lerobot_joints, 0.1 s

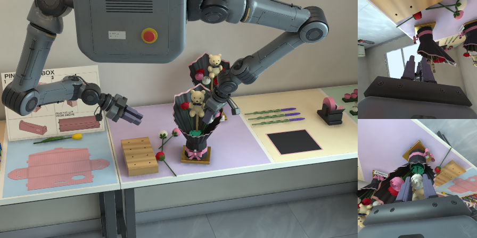R joints 38 78 -108 128 0 -34 42, 235 -260 219, 32 27 -91, -80 58 -11, 29. L joints -19 24 -20 105 -60 -14 -27, 226 19 211, 3 -85 -53, 93 -18 33, 18. Torso joints 658. Base. Camera -1530 -168 1227, 87 1 -50, 2 -100 1
{"right_j1.pos": 38.2, "right_j2.pos": 77.7, "right_j3.pos": -107.9, "right_j4.pos": 128.2, "right_j5.pos": -0.4, "right_j6.pos": -34.3, "right_j7.pos": 41.5, "right_grip.pos": 31, "left_j1.pos": -18.8, "left_j2.pos": 24.2, "left_j3.pos": -20.4, "left_j4.pos": 104.8, "left_j5.pos": -60.1, "left_j6.pos": -13.6, "left_j7.pos": -26.6, "left_grip.pos": 19, "t1.pos": 658.4, "forward.pos": 0.0, "left.pos": 0.0, "turn_left.pos": 0.0}

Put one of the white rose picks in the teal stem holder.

{"right_j1.pos": 37.8, "right_j2.pos": 77.8, "right_j3.pos": -108.1, "right_j4.pos": 128.2, "right_j5.pos": 0.6, "right_j6.pos": -34.3, "right_j7.pos": 40.8, "right_grip.pos": 47, "left_j1.pos": -18.8, "left_j2.pos": 24.3, "left_j3.pos": -20.4, "left_j4.pos": 104.8, "left_j5.pos": -60.1, "left_j6.pos": -13.6, "left_j7.pos": -26.6, "left_grip.pos": 19, "t1.pos": 658.4, "forward.pos": 0.0, "left.pos": -0.1, "turn_left.pos": 0.0}
